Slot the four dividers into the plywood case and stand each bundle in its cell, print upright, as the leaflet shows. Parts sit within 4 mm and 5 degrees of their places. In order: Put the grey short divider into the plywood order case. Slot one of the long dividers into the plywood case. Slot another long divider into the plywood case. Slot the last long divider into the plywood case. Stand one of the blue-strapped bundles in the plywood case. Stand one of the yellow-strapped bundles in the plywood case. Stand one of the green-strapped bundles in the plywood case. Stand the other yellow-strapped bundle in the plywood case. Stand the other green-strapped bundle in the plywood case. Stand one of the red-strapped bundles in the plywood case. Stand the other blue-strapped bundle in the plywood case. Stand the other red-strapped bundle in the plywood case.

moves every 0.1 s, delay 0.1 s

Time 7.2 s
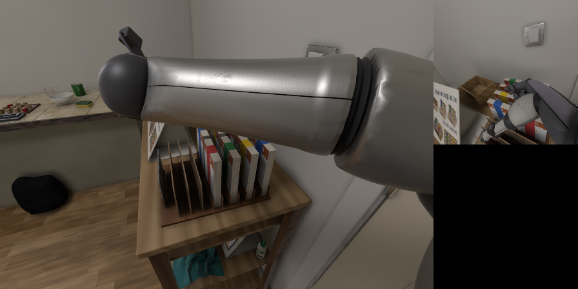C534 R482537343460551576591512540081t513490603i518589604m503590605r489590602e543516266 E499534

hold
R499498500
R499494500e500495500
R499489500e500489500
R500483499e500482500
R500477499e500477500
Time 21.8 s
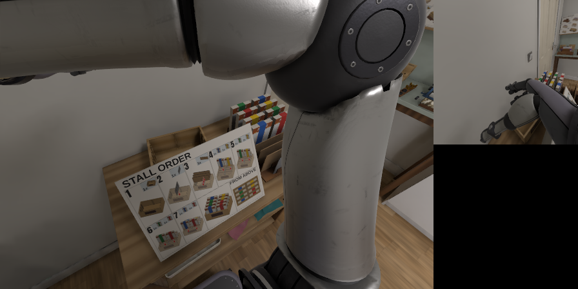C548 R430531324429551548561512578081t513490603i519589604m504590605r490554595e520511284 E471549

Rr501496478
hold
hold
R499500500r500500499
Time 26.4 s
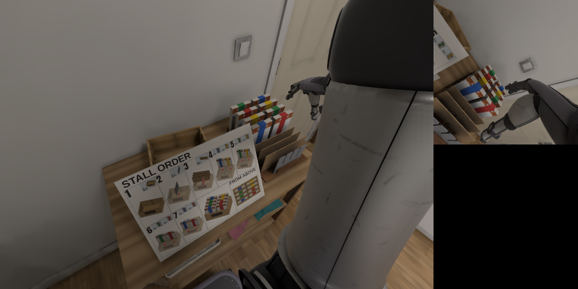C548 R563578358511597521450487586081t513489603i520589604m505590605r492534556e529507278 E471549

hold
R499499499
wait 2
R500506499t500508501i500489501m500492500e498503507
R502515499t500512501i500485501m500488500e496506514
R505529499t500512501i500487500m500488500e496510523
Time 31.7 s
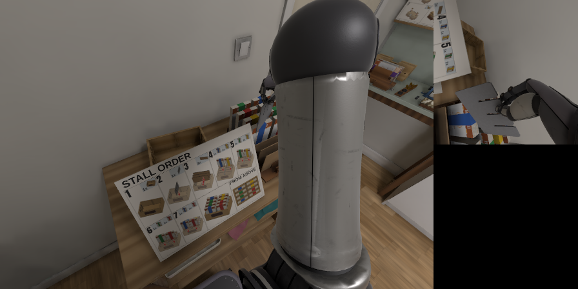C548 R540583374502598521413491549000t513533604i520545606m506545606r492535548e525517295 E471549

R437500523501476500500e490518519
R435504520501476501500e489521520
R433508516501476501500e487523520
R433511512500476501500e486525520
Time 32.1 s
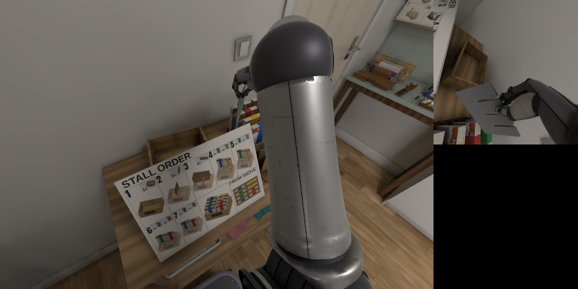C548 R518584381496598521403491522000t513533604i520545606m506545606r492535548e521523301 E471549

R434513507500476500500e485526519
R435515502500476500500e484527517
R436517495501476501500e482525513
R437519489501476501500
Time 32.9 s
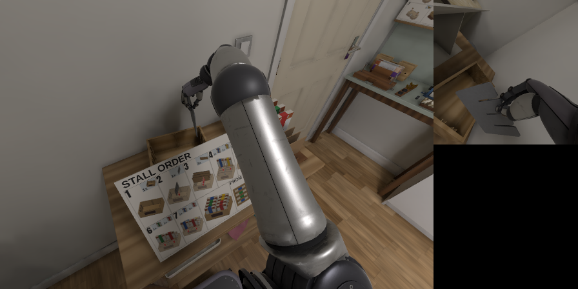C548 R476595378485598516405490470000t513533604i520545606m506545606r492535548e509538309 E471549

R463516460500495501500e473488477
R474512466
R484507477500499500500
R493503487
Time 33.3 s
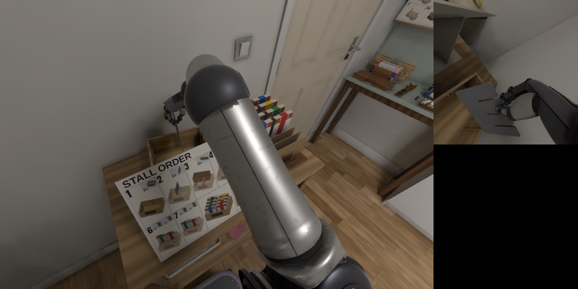C548 R464601366484598515407490464000t513533604i520545606m506545606r492535548e501535303 E471549

Rt502506498m499496498
R499500498
hold
hold
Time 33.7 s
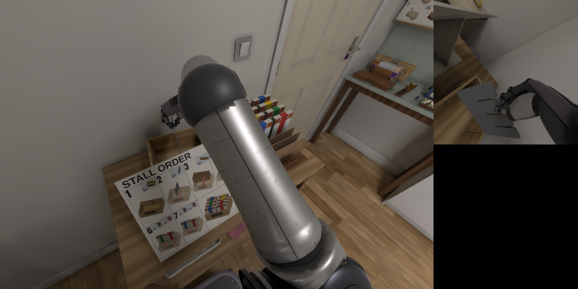C548 R462602364484598515407490464000t513533604i520545606m505545605r492535548e499533300 E471549

R500500498502499501500
R501502498505498501500
R502504497507497502500
R502505497508496502500
R501505497508497502500
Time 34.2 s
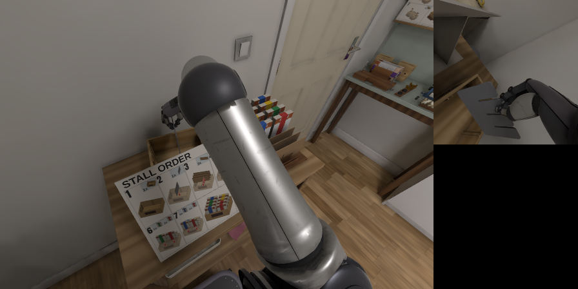C548 R463603363483597518408491462000t513533604i520545606m505545605r492535548e499533300 E471549

R501505497507497502500
R500508497
R500512498
R500514499
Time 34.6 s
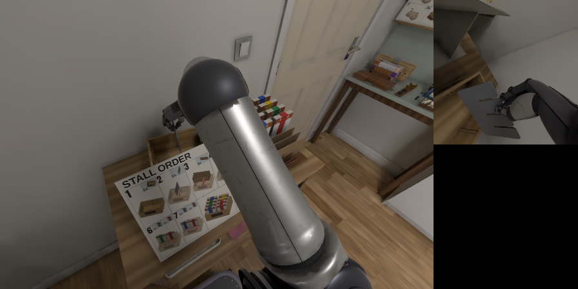C548 R463605363480595525410492458000t513533604i520545606m505545605r492535548e499531299 E471549

R500513499
R500510499
R500508499
R500506497t500507498m500498499
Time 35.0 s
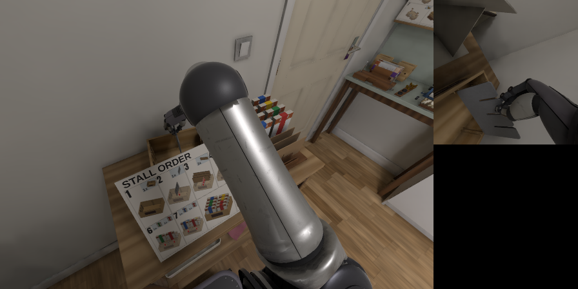C548 R463610363479594526410492458000t513533604i520545606m505545605r492535548e499533300 E471549

R500506496
R500506496501500500500e497502499
R500507498e497504501
R499508501498500499500e497509504
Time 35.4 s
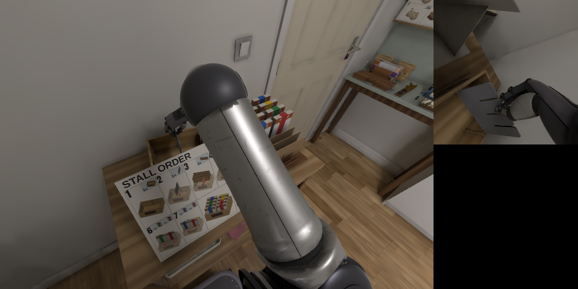C548 R463612363479594526410492458000t513533604i520545606m505545605r492535548e499534301 E471549

R498509503496500499500
R498507503
hold
hold
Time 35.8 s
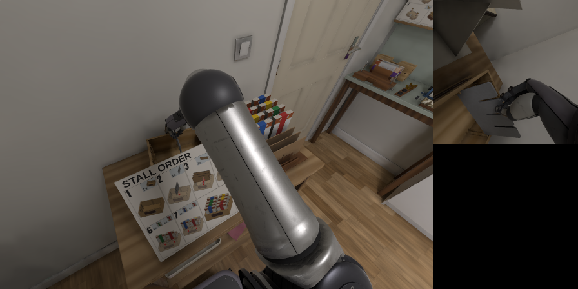C548 R463615363480595523410491458000t513533604i520545606m505545605r492535548e499537303 E471549

hold
hold
R500499499
hold
R501499499
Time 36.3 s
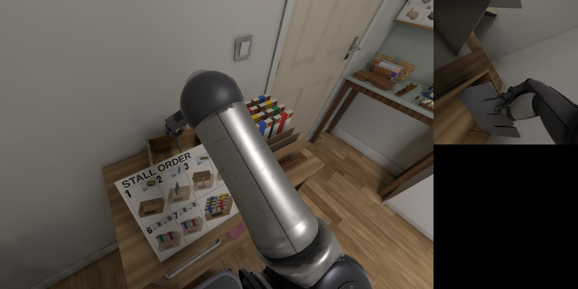C548 R463615364480595523410491458000t513533604i520545606m505545605r492535548e499537303 E471549

hold
hold
hold
R499503500497500498500
R497507502495500496500
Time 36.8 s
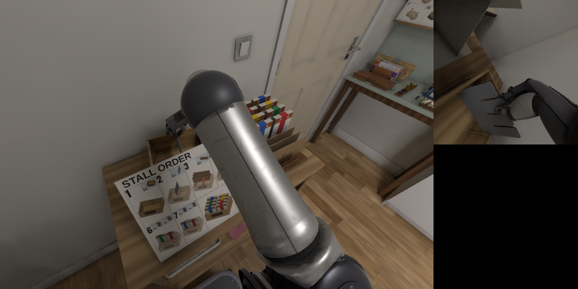C548 R463615364480595523410491458000t513533604i520545606m505545605r492535548e499537303 E471549

R497513502
R498517502
R500523500
R500527499
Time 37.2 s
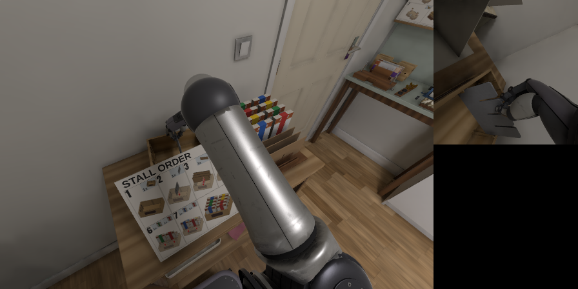C548 R463619364484597518409493458000t513533604i520545606m505545605r492535548e498541305 E471549

R500528498
R500527498
R500521499e498513505
R500515499e496511503
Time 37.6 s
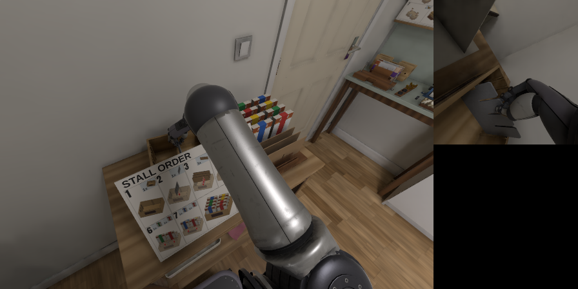C548 R463628364484597518409493458000t513533604i520545606m505545605r492535548e498546308 E471549

Re497506501
hold
hold
hold
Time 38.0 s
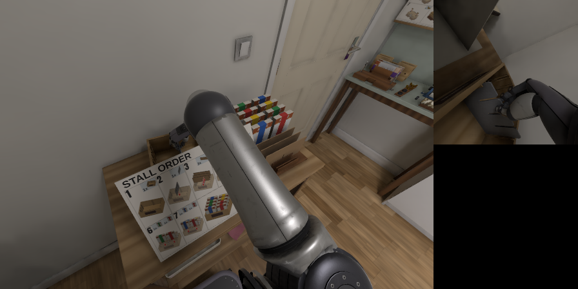C548 R463632365484597519409493458000t513533604i520545606m505545605r492535548e498549309 E471549

Rt500503499i499498499m500499499
Rt500499500i500499500m500499500
Rt500498500i500501500m500502500
Rt500497500i500503500m500503500
Rt500497500i500504500m500504500
Rt500495500i500507500m500506500r500499502
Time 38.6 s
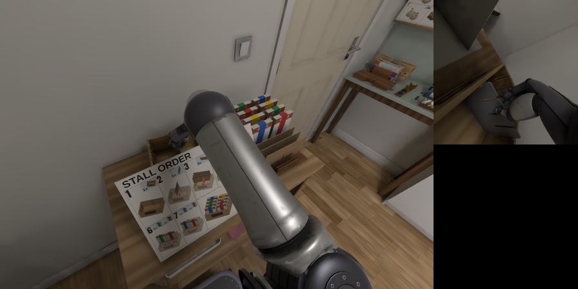C548 R463632364484597519409493459004t513531605i520547606m505548605r492535548e498549309 E471549

Ri500505500r500499504
Rr500499505
Rr500500504
Rr500500503
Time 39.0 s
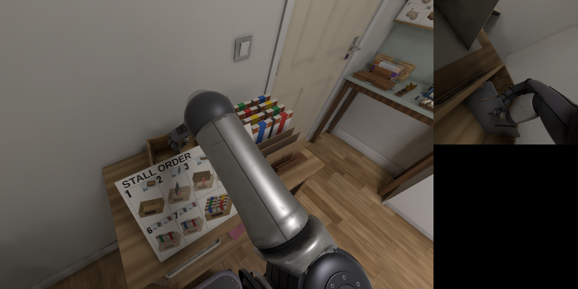C548 R463632364484597519409493459014t513527605i520553606m505553605r492534553e498549309 E471549

R500494499
R500485499
R502471499500501500500r500500501
R505455499499502500500
